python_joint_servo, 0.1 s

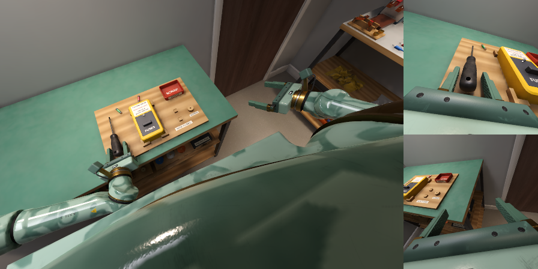R joints -66 56 38 128 120 -9 117, 350 -391 118, 82 35 -44, 40 -91 2, 110. L joints 55 45 -114 121 -3 -110 -29, 419 199 30, 95 5 -32, 5 -100 1, 50. Torso joints 323. Camera 125 -26 536, 37 -18 -91, -44 -90 0
right.servo_j([-1.152, 0.982, 0.659, 2.241, 2.093, -0.156, 2.043])
right.gripper.move(0.110)
left.servo_j([0.959, 0.791, -1.998, 2.110, -0.053, -1.925, -0.506])
left.gripper.move(0.050)
torso.move(0.323)

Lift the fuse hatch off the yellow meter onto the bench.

left.servo_j([0.966, 0.797, -1.993, 2.125, -0.046, -1.926, -0.516])
